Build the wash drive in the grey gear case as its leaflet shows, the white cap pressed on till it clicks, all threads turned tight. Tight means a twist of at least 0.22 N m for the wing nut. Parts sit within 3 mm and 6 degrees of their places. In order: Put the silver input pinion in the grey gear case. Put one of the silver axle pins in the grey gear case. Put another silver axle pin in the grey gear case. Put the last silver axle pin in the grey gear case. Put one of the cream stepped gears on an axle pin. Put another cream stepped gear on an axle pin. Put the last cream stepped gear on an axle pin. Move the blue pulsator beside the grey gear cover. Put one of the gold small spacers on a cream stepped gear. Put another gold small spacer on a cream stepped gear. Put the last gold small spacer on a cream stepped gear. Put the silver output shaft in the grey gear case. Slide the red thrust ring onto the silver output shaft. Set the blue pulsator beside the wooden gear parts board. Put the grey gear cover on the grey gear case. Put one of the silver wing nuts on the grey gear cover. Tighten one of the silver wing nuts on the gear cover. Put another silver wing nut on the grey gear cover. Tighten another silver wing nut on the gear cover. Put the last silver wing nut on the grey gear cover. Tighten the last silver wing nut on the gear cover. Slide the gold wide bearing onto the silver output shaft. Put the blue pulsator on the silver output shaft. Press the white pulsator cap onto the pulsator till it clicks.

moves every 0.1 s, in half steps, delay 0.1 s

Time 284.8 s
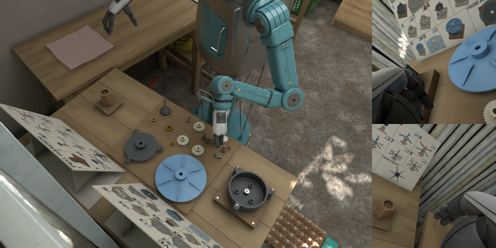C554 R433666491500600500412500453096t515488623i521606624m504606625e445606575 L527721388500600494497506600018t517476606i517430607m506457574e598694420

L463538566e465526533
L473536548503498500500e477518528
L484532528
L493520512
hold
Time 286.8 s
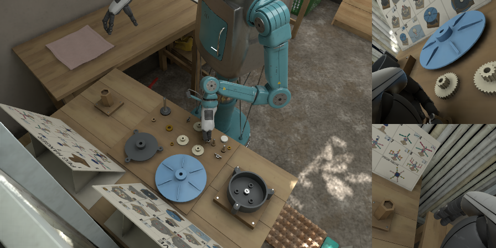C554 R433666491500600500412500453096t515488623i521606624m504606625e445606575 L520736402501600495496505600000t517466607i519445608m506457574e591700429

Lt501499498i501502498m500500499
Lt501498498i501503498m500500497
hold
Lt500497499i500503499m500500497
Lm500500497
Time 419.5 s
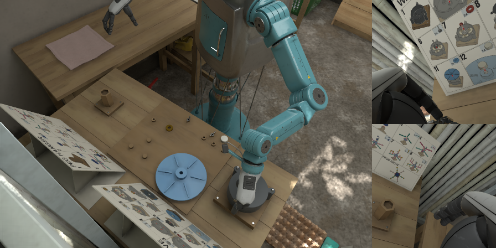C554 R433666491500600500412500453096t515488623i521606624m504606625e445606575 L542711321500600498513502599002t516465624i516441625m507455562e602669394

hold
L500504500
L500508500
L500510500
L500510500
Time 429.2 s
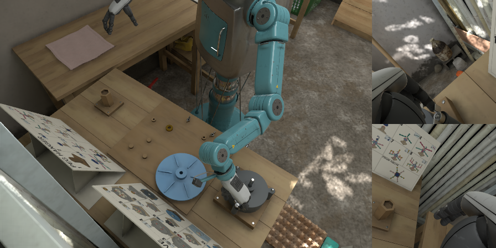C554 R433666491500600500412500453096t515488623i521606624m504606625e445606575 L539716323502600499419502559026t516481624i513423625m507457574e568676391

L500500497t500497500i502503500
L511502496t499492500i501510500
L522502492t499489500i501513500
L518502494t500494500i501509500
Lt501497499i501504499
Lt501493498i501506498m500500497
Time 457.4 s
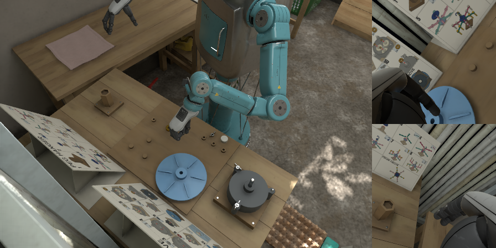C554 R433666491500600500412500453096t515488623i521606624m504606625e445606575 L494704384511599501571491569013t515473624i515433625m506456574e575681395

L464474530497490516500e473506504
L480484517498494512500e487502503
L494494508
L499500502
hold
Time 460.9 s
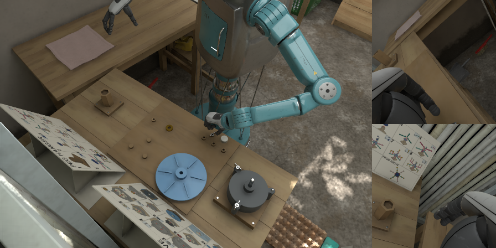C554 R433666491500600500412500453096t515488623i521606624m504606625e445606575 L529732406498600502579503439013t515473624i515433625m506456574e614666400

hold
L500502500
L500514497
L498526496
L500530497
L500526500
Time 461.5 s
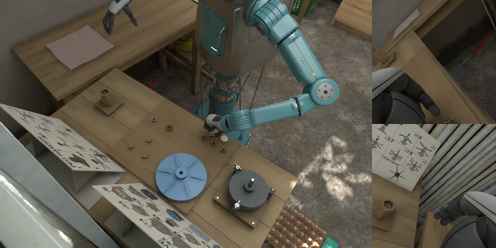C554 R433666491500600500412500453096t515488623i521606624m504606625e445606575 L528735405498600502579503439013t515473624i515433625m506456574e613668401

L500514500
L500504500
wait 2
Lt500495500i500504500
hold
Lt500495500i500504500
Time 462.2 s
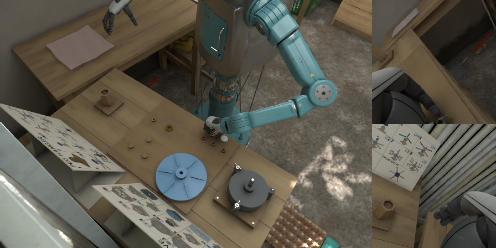C554 R433666491500600500412500453096t515488623i521606624m504606625e445606575 L529738405498600502579503439011t515471624i515435625m506456574e613669402

Lt500496500i500504500
Lt500496500i500504500
Lt500496500i500504500
Lt500496500i501505500
Lt500497499i500503499
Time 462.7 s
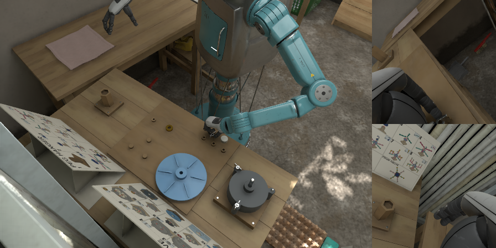C554 R433666491500600500412500453096t515488623i521606624m504606625e445606575 L529738405498600502579503439003t515466625i515439626m506456574e613669402

Lt500493497i501507497m500500497
Lt501490496i502510496
Lm500500497
Lm500500497
Lm500500497
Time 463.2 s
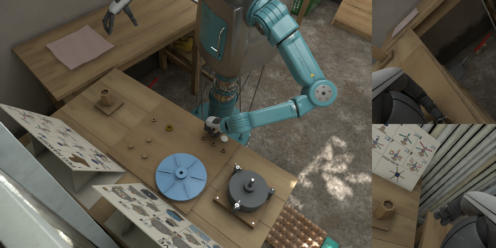C554 R433666491500600500412500453096t515488623i521606624m504606625e445606575 L529738405498600502579503439001t515465624i516441625m506456571e613669402

Li501509497m500500497
hold
L500490500m500500497
L501472498
L511456483500494500500
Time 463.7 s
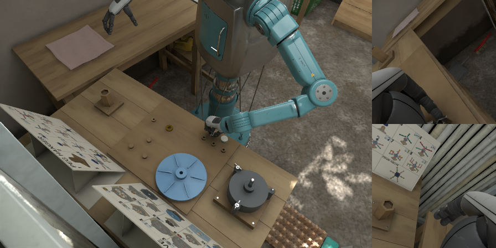C554 R433666491500600500412500453096t515488623i521606624m504606625e445606575 L529736405498600502579503439001t515465624i516441625m506456567e613669402

L525446461500486500500t502490497m500500497
L539446441500480500500
L547452428501476498500
L551460420501472498500
L552464419500470500500
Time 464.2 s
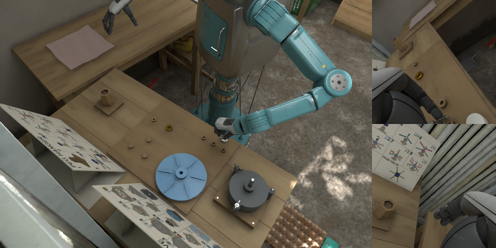C554 R433666491500600500412500452096t515488623i521606624m504606625e445606575 L537723391498600502588503453001t515465624i516441625m506456564e621661403

L554468417498470499500
L555472416498470499500
L555474416501470498500
L555476416501470498500
L555478416498470499500
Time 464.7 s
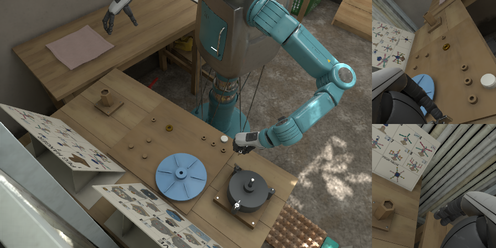C554 R433666491500600500412500453096t515488623i521606624m504606625e445606575 L552714369497600502598503479001t515465624i516441625m506456564e626661409

L555480416498470499500e501490493
L555482416498470499500e497486487
L556484414498470499500
L554488417498472499500
L547494425498474499500
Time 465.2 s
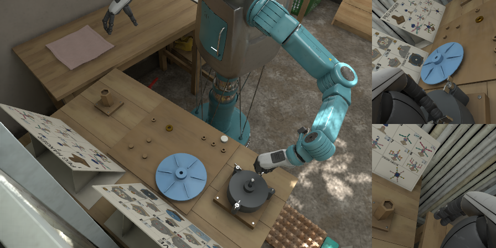C554 R433666491500600500412500453096t515488623i521606624m504606625e445606575 L567709346497600501600503507001t515465624i516441625m506456564e626659407

L537504443498478499500
L525512461498486499500
L514514477498492499500
L506508490
hold
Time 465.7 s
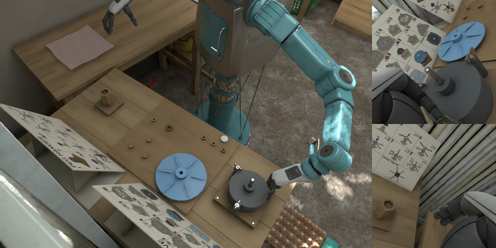C554 R433666491500600500412500453096t515488623i521606624m504606625e445606575 L574711334497600500598503521001t515465624i516441625m506456564e622658403

hold
Lt503490497m500499499
L500502503
L501504506
L499506507
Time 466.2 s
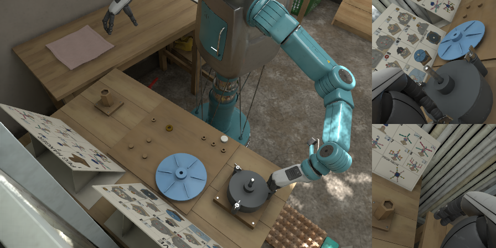C554 R433666491500600500412500453096t515488623i521606624m504606625e445606575 L575711334497600500598503521002t517465624i516441625m506455563e622658403

L499508504
L500510503
L500510500
L500510500
L500508500
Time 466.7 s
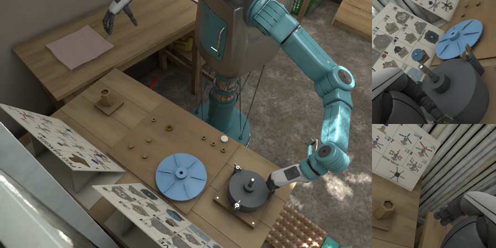C554 R433666491500600500412500453096t515488623i521606624m504606625e445606575 L575714335498600500598502521002t517465624i516441625m506455563e622659404

L500508500
L500512500e500498497
L500500500
Lt500491498
hold
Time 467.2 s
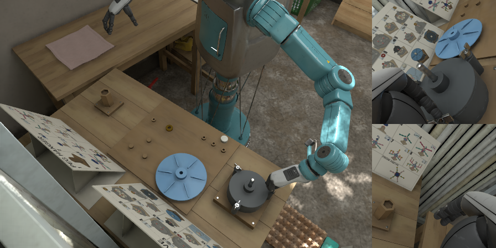C554 R433666491500600500412500453096t515488623i521606624m504606625e445606575 L574714335497600500598503521002t517465624i516441625m506455563e623659404

hold
hold
hold
L501486498
L500474500t500490497
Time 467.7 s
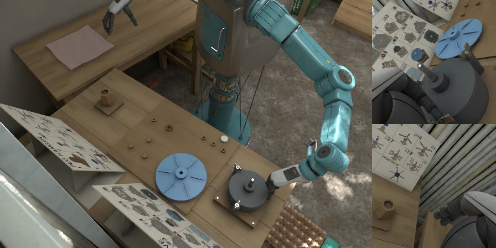C554 R433666491500600500412500453096t515488623i521606624m504606625e445606575 L575714335498600500598503521002t517465624i516441625m506455563e623659404

L500478500
hold
hold
hold
L500502500
L501506498
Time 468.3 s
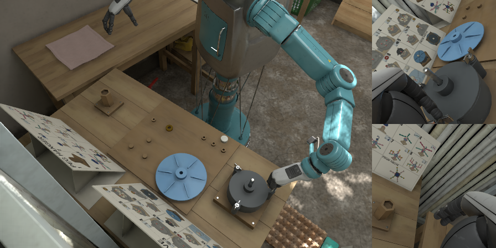C554 R433666491500600500412500453096t515488623i521606624m504606625e445606575 L575711335497600500598503521002t516465624i516441625m506455563e623658404

L503510497
L500510497
L498510499
L500510500
L500510500
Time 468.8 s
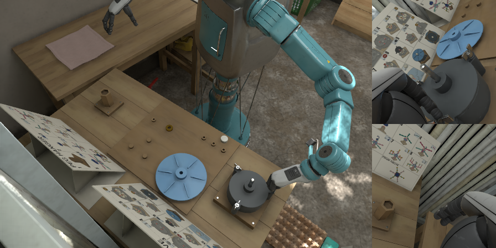C554 R433666491500600500412500453096t515488623i521606624m504606625e445606575 L575713335498600500598502521002t516465624i516441625m506455563e622659403

L500512500
L500512500
L502510501
L502508501
hold
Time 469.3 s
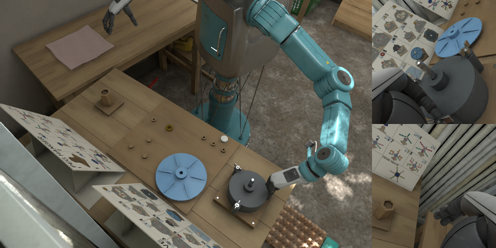C554 R433666491500600500412500453096t515488623i521606624m504606625e445606575 L575716335497600500598503521002t516465624i516441625m506455563e622660403

hold
hold
Lt501493498i501507498
L502498501500498500500t500498499i500502499
L502496504501484498500t500501500i500499500
L502496504501470498500t500502500
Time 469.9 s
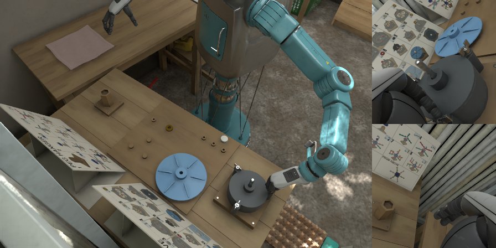C554 R433666491500600500412500453096t515488623i521606624m504606625e445606575 L575716335498600500597502523003t515465624i516439625m506455563e622660404

L502496504500464500500t500503500i500499500
L502498501499462502500t500503500
L500498500500462500500t500507500i500496499m500500502
L501498498500464500500t500512500i500489499m500499504
L509498492499464502500t500512500i500485499m500501504
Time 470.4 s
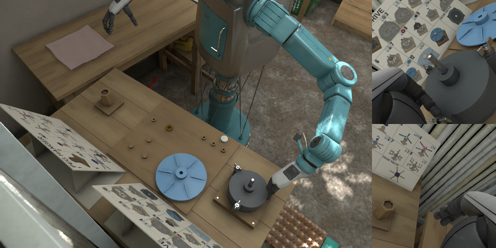C554 R433666491500600500412500453096t515488623i521606624m504606625e445606575 L575715335498600500584502554010t515470624i516435625m506455564e627660410

L519500487499464502500i499491500m500502508
L528500492500464500500i499498500m500502507
L529500503500462500500i500502501e513510529
L519500521500462500500m500500503e511526540
L507500532500466500500e509526542
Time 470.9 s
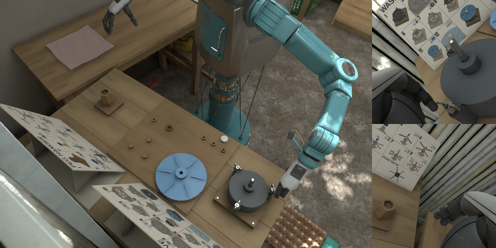C554 R433666491500600500412500453096t515488623i521606624m504606625e445606575 L581715335498600498560502580025t515481624i515425625m506457573e631661416

L501500524500478500500
hold
hold
hold
L483502496501486498500
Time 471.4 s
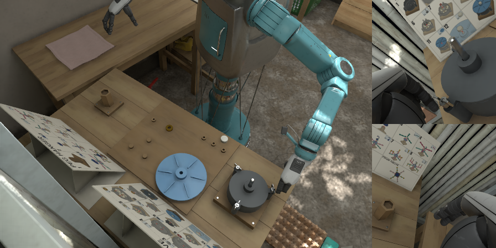C554 R433666491500600500412500453096t515488623i521606624m504606625e445606575 L581715339498600498549502587025t515481624i516425626m506457574e632665422

L465502492501470498500
L457500501500466500500
L459498515500470500500
L471498528500480500500i500499500
L486500535
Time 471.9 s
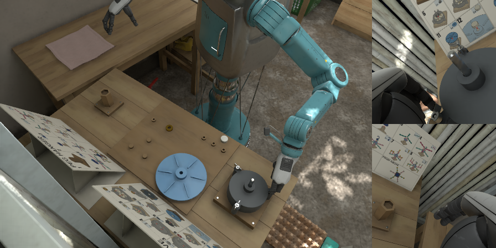C554 R433666491500600500412500453096t515488623i521606624m504606625e445606575 L573715340500600498526502596026t515481624i515423626m506457574e628669419

L505500535i501503499
L518500531i501505499
L530502520i501507499
L537502505i500507499
L535502490500500500500i500506500
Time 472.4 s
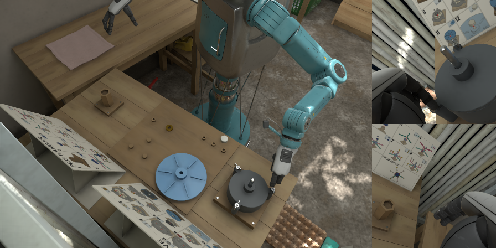C554 R432666491500600500412500453096t515488623i521606624m504606625e445606575 L576715346499600498525502597025t515481624i516424625m506457574e630671426

L528502476
L513502466
L498502465i499498500
L483502470
L473502480i498494501
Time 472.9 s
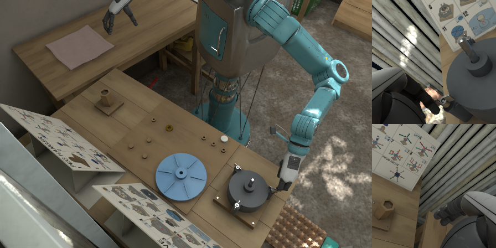C554 R433666491500600500412500453096t515488623i521606624m504606625e445606575 L580716340499600498525502597022t515481624i516432624m506457574e630669423

L465500495i498493501
L464500512i499493501e493500489
L471500525i500495500
L482500534i501498500
L498500537i502502500
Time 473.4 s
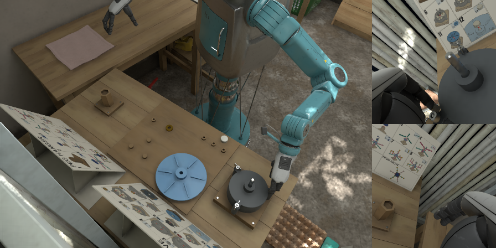C554 R433666491500600500412500453096t515488623i521606624m504606625e445606575 L573716341500600498525502597027t515481624i513420625m506457574e628670420

L513500534i502505500
L528502523i502508500
L535502511i501509500
L536502494i500509499
L531502479i499506499
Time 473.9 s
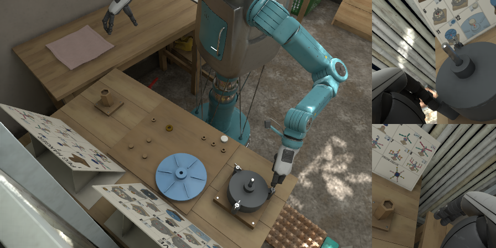C554 R432666491500600500412500453096t515488623i521606624m504606625e445606575 L578716346499600498526502597025t515481624i516425626m506457574e631670427

L516502469
L503502466
L486500470i499497500
L474500478i499495501
L465500492i499494501
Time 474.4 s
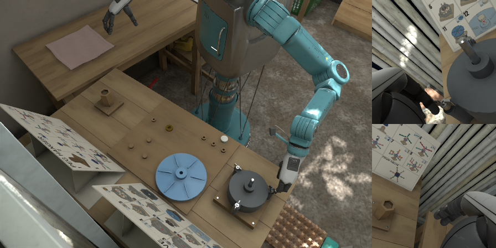C554 R433666491500600500412500452096t515488623i521606624m504606625e445606575 L579716339499600498525502597022t515481624i515431624m506457574e630669422

L464500506i499493501
L468502523i500495501
L479502532e507500511
L495500537e513500522
L509500536i502504500
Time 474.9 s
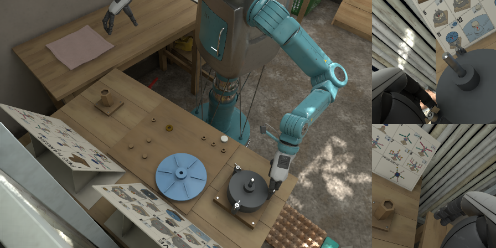C554 R433666491500600500412500453096t515488623i521606624m504606625e445606575 L573716342500600498525503597027t515481624i514419626m506457574e628670420

L522502526i502507499
L533502514i501508499
L537502500i500509499
L534502484
L520502473
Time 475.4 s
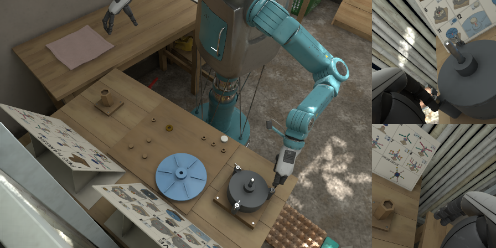C554 R433666491500600500412500453096t515488623i521606624m504606625e445606575 L579716345499600498526502597024t515481624i516427625m506457574e632669426

L505502465i499500500
L489500467i499498500
L478502474i499496500
L468502489i499494500
L463500503i499493501
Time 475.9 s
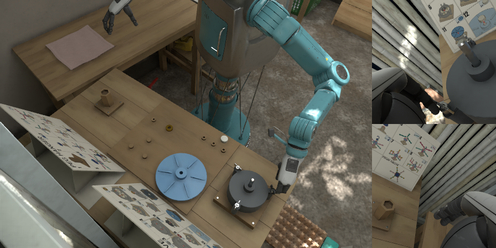C554 R433666491500600500412500453096t515488623i521606624m504606625e445606575 L578716338500600498525502597022t515481624i515431624m506457574e629669421

L466500519i499494501
L476500529i500497501
L490500536
L505502538i502503500
L521502531i502506500e518494531
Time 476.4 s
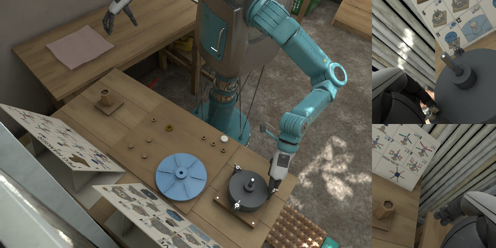C554 R433666491500600500412500453096t515488623i521606624m504606625e445606575 L573716343499600497525503597028t515481624i513418626m506457574e628670421

L531502518i502508499e519488527
L537502502i500509499
L534502487i500508499
L525502474
L510502466i499501500
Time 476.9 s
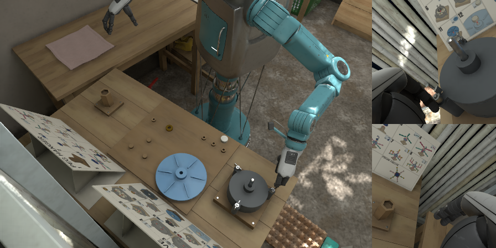C554 R433666491500600500412500453096t515488623i521606624m504606625e445606575 L580716344499600498525502597023t515481624i516429625m506457574e632668426

L493502468i498498500
L481502473i498496500
L472502487i498494501
L469500500i499492501
L476500506i500493501
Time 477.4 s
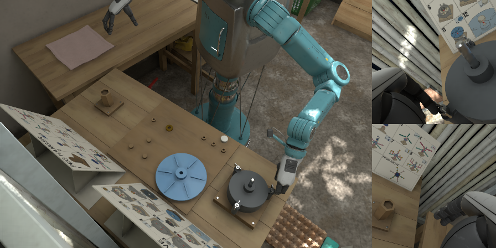C554 R433666491500600500412500452096t515488623i521606624m504606625e445606575 L577716338500600498525502597023t515481624i514429625m506457574e629668420

Li501496500
hold
hold
L496500489t500497500i501502500
L498502477t500492500i501508500
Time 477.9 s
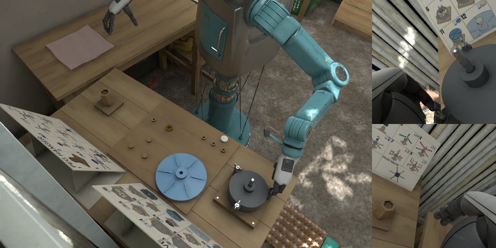C554 R433666491500600500412500452096t515488623i521606624m504606625e445606575 L576716338500600498525502597025t515481624i514423625m506457574e628669419

L500502482t500489500i501512500
Li501511500
Lt500498500i500502500
Lt500496499i500503499m500500497
hold
